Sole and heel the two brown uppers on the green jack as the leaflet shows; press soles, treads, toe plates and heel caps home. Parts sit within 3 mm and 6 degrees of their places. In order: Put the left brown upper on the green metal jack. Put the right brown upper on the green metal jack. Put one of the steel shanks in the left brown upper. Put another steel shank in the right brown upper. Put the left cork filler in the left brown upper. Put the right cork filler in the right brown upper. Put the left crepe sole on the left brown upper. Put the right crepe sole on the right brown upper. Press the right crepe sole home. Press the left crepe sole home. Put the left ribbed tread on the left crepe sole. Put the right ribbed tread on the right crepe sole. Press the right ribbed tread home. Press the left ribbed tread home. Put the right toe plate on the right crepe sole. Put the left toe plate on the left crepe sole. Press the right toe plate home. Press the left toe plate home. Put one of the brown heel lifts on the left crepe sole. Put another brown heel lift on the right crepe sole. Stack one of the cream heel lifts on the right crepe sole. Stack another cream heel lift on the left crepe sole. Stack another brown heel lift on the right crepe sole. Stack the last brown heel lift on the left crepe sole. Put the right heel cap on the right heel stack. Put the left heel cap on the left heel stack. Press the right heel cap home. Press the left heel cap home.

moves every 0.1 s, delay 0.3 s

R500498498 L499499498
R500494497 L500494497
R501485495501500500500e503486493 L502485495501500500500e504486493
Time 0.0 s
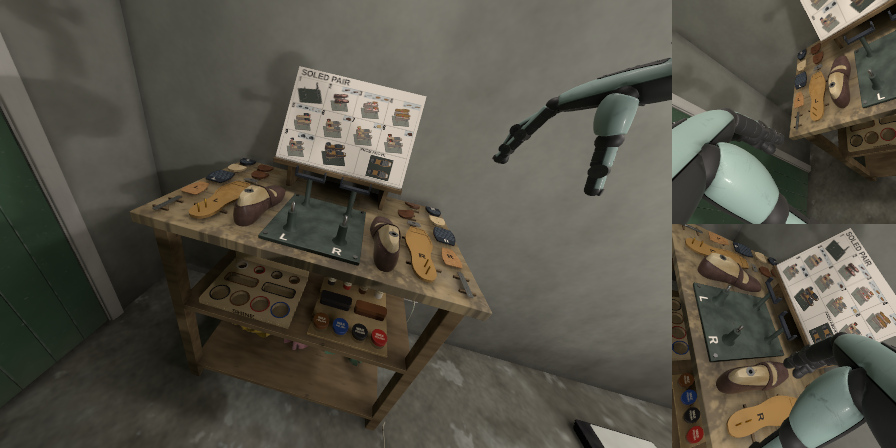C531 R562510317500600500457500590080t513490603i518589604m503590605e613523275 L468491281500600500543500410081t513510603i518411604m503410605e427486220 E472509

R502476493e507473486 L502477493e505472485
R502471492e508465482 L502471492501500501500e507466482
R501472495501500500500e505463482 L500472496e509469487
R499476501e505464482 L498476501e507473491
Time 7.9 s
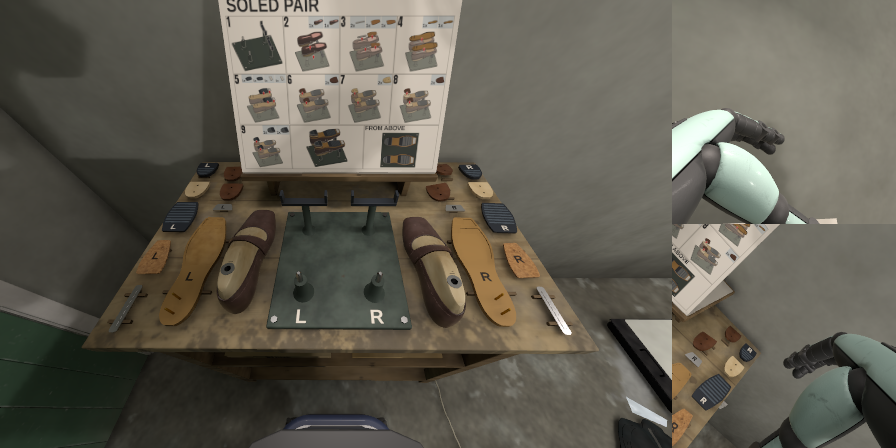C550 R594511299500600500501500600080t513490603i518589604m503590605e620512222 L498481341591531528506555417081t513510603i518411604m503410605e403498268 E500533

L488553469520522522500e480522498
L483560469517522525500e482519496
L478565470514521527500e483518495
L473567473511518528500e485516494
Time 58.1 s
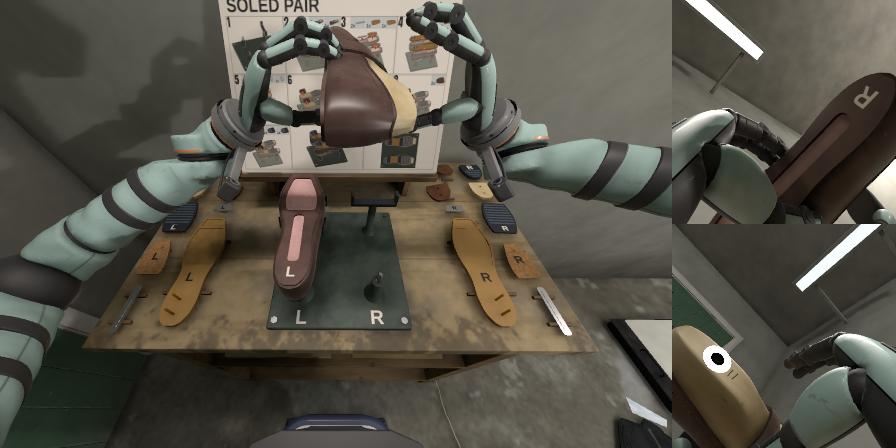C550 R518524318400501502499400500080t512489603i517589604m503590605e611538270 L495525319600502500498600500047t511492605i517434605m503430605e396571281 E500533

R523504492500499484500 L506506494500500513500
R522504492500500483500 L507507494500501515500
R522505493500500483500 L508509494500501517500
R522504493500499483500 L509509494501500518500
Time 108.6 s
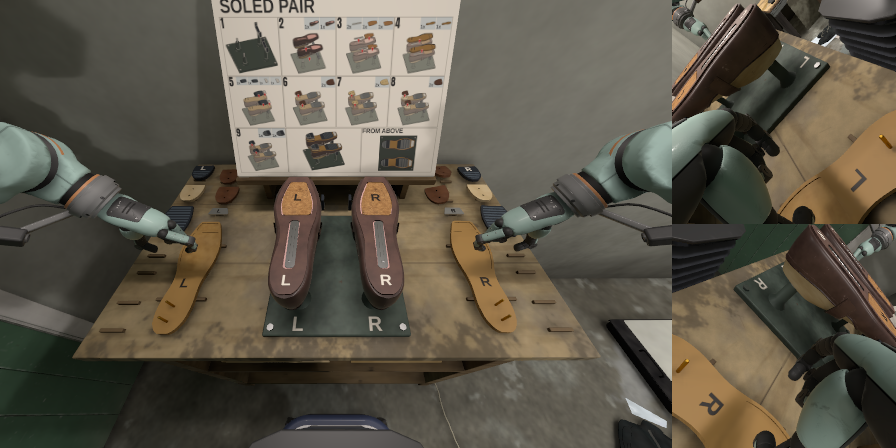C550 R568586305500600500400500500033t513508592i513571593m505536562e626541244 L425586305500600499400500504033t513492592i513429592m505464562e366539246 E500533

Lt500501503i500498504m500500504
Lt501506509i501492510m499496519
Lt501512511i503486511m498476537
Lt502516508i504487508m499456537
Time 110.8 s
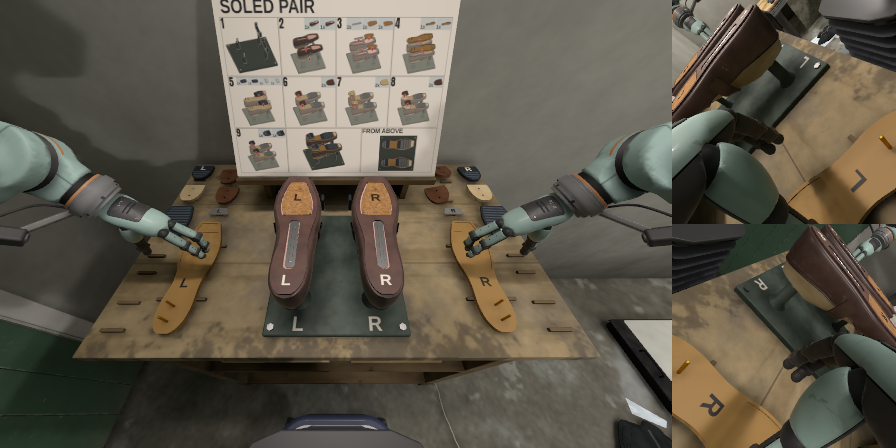C550 R568586305500600500400500500080t513490603i518588604m503586605e626540244 L425586305500600499400500504081t512511603i517411604m503411605e366539246 E500533

R500512499t500507501m500495500 L500512498
R501519499t500506501m500499500 L500519498501500500500t500494501m500505500
R501525499t500502500m500497500 L500524499m500504500
R500522500m500498500 L500522499
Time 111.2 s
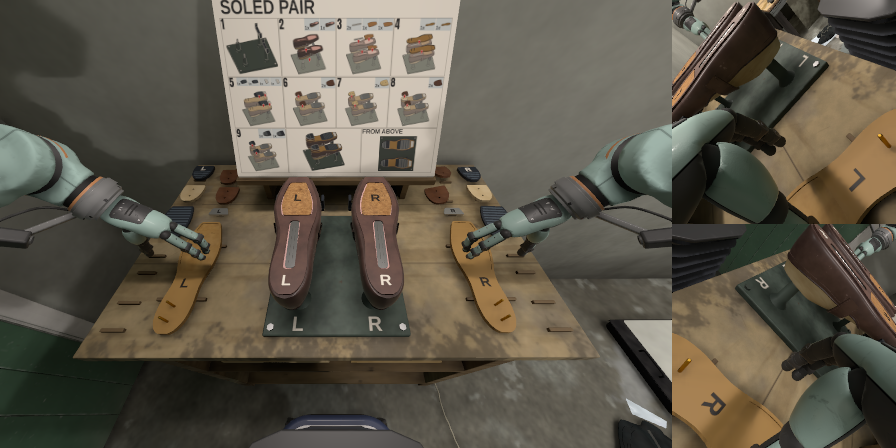C550 R568588305500600500400500500079t513493604i518584605m503585605e626540244 L425588306500600499400500504081t512509604i517416605m503413605e366539246 E500533

R500517500 L500517499t500499501i500503501m500501500
R500514499 L500513498t500502500i500500501
R500512498 L500511498t500502500i500501500
R500507498 L500507499t500497501i500503501m500502500
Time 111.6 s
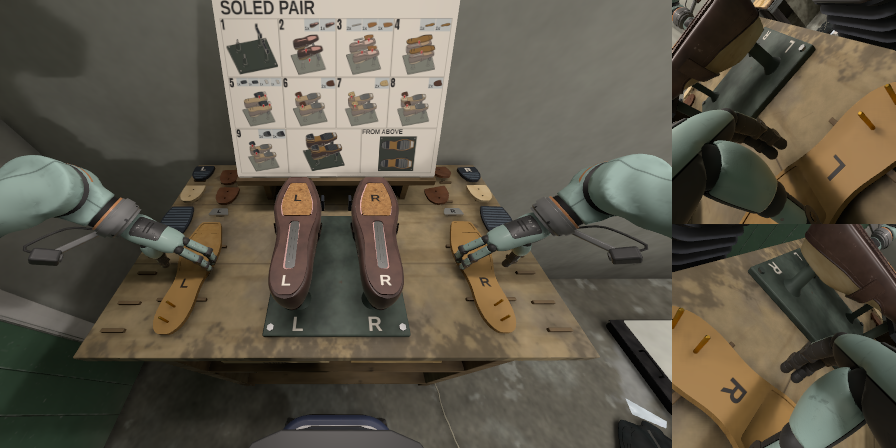C550 R568598305500600500400500500073t513497604i518582605m503583605e626544245 L425598305500600500400500504074t512504604i517418605m503418605e366542247 E500533

Lt500495501i500505500
L500499499m500502500
Li500502500
Rt500504500i500497500m500498500 Lt500505499i500498500m500501500
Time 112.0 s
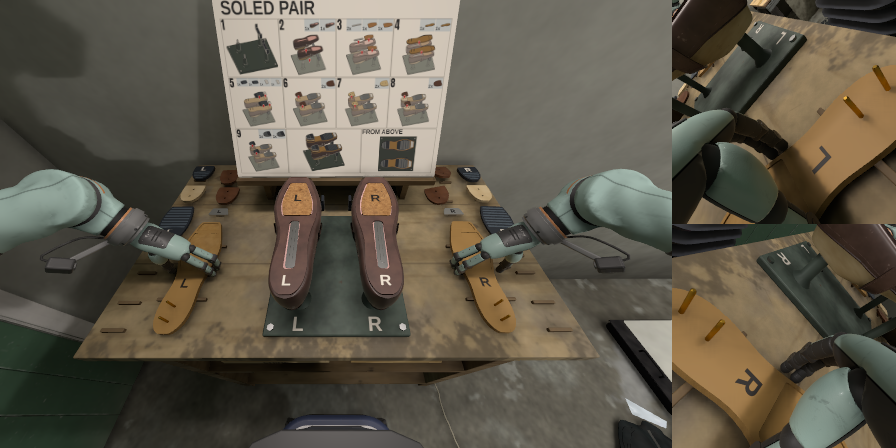C550 R568602305500600500400500500073t513496604i518582605m503583605e627547245 L425603305500600500400500504072t512504605i517420606m503418605e366544247 E500533

Rt500507500i500494500m500495500 Lt500502499i500502500m500505500
Ri500494500m500495500 Li500502500
Rt500507500i500494500m500495500 Lt500499499i500502499m500505500
Rt500507500i500494500m500495500 Lt500498499i500502499m500499500
Rt499502500i500494500m500499500 Li500502500m500499500
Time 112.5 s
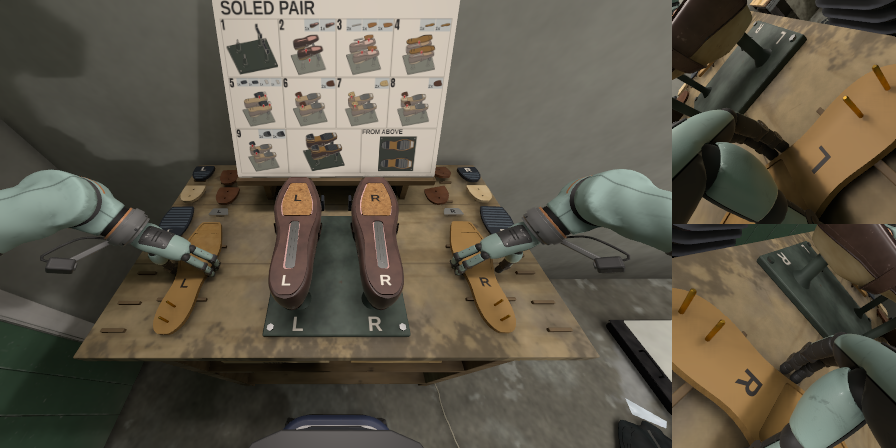C550 R568602305500600500400500500068t513500604i518580605m503581605e627547245 L425603305500600500400500504068t512503605i517422606m503421605e366544247 E500533

Rt500503500i500498500 Lt500496500i500505500
Rt500509500i500495500m500498500 Lt500495500i500505500
Rt501515500i499492500m500496500 Lt500495500i501499500
Rt501517499i499490500m500495500 Li500501500m500502500
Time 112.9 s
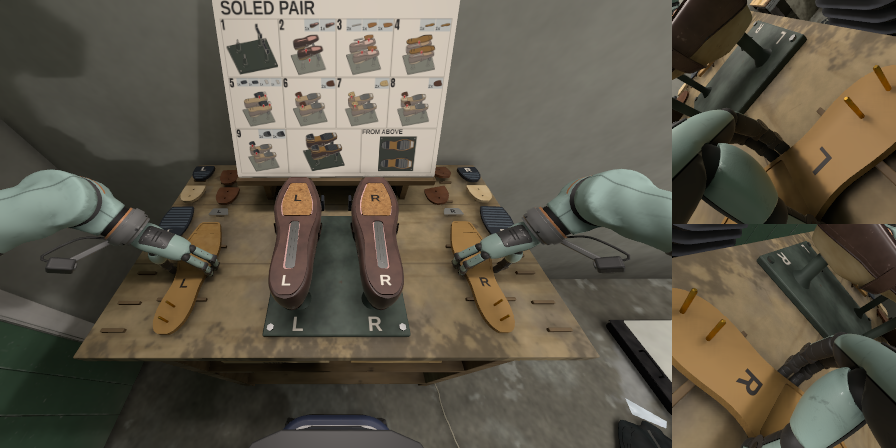C550 R568602305500600500400500500057t513505604i518572605m503576605e627547245 L425603305500600500400500504063t513500604i517426605m503423605e366544247 E500533

Ri499490500 Lt500491501i500505500m500504500
Rt500514498i500487499m500493500 Lt501485500i500510500m500506500
Rt500512498i500486498m500492499 Lt501485500i500510500
Rt500511498i500487498m500492499 Lt501485498i500512499m500506499
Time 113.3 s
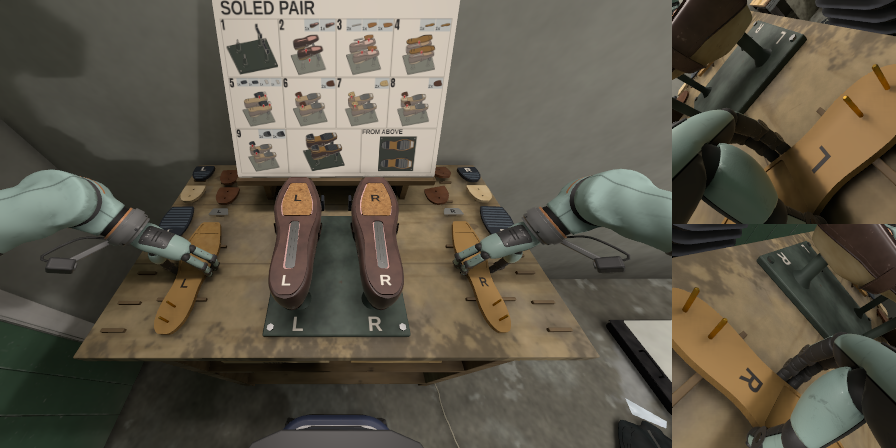C550 R568602305500600500400500500043t513515604i517568605m503573605e627547245 L425603305500600500400500504058t513496604i518427605m504423605e366544247 E500533

Ri500489498m500494499 Lt500486498i500513498m500507499
Rt501505499i500494499m500497500 Lt500487498i500514498m500509499
Rt501502500i500496500 Lt500488497i500513497m500508499
Rt501503499i500496499 Lt501491498i499510498m500507499
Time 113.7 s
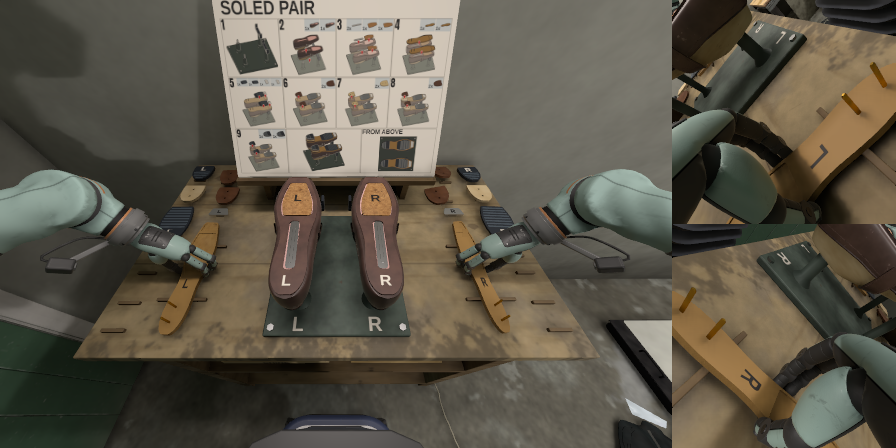C550 R568602305500600500400500500028t512521604i518560605m503564604e627547245 L425603305500600500400500504040t513485605i518435605m504430605e366544247 E500533

R500493499t501506499i500494499m500499500 L500493499t501497499i499505499m500503500
R500486499t501508498i500493498m500498500 L500485499i499505500
R498478499t501506499i499495499m500499500 L502478499t501494499i500506499
R495473499t501507499 L505473499t501491499i500507499m500501500
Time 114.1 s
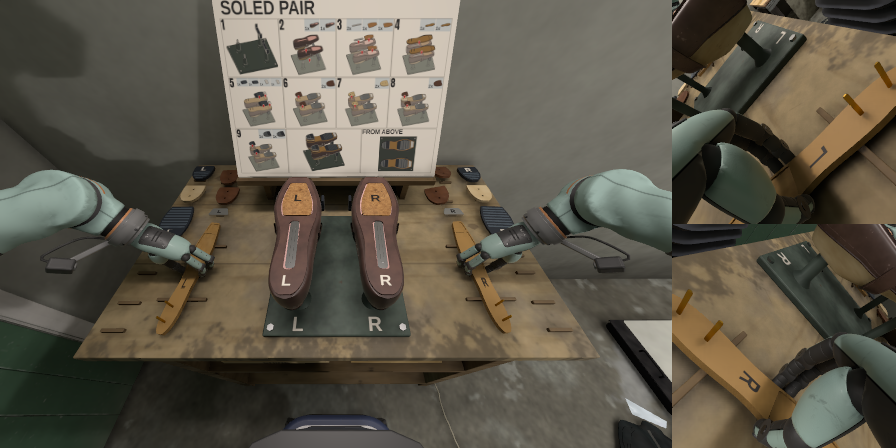C550 R568602305500600500400500500029t512520604i518560605m503563604e627547245 L425602305500600500400500504027t512480604i518442604m504439604e366544247 E500533

R487467499501501501500t502508499i499494499m500499500 L514468499501500499500t501489498i500508498m500502500
R478463499t502510498i500493499m500498500 L524463500t502488498m500503500
R471462500t502511497i500491498 L531462500501500500500t502487497i499510497m500503499
R466463500501500500500t501512497i500490498m500497499 L535464500501500500500t502488497
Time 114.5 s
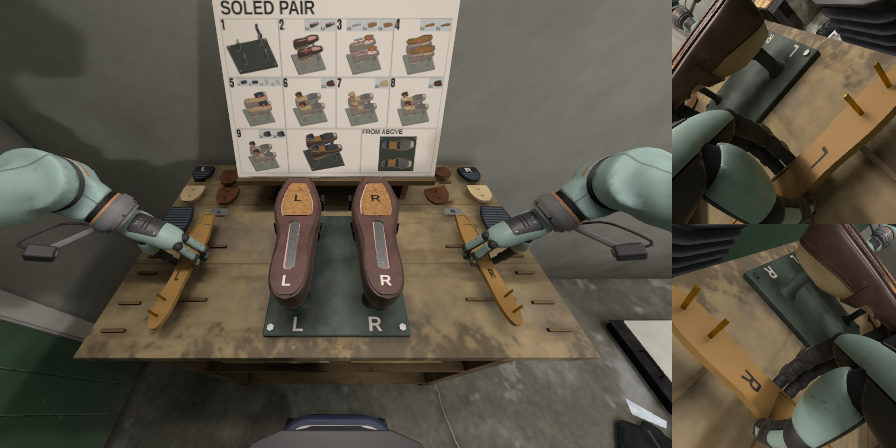C550 R566593305500600500400500500028t512520604i518559605m503562605e626544245 L427593305500600500400500504028t512481604i518442605m504439604e366541247 E500533

R464465500t501514496i499489497m500496499 L537466501t502486497i499512498m500505499
R462466499501501501500t501513497 L538467500501500499500i500512497e515497529
R460468499t502514496i499488497m500496499e483495529 L540468500e517494530
R459470499501501501500m500496499 L541470500501500499500
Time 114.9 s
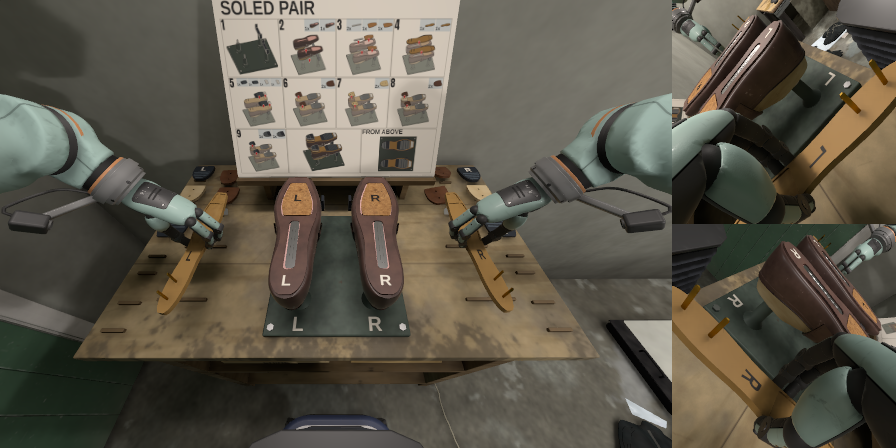C550 R553577306500600502400500501026t513522604i518559605m503562605e624542251 L441577306500600502400500504026t513479604i517442605m504440604e369540253 E500533

R457474499 L543473500
R455480499 L545479499501499499500
R455486500501501501500 L545486500
R458493500 L542492500502500499500
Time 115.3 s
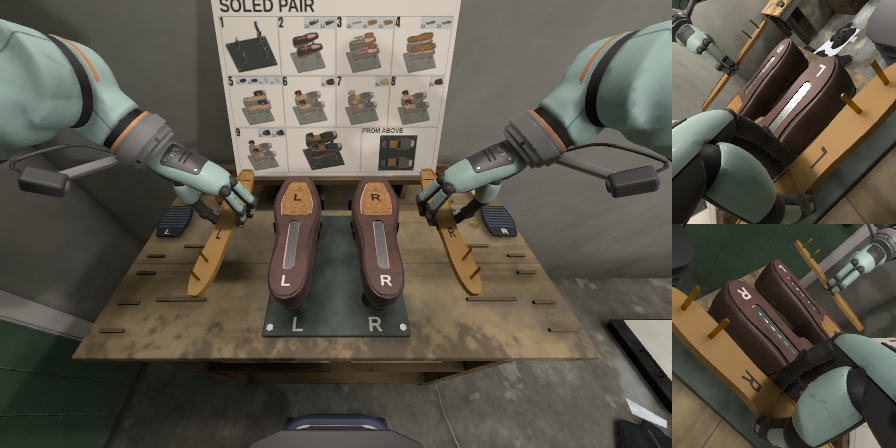C550 R535563306500600503400500502025t513522604i517558605m503561604e617539264 L459564306500600503400500504025t513480604i518444605m503441605e376537265 E500533

R468501499 L532500500
R480507499501500501500 L520507499
R491509499 L510509499
R497507499 L503507499
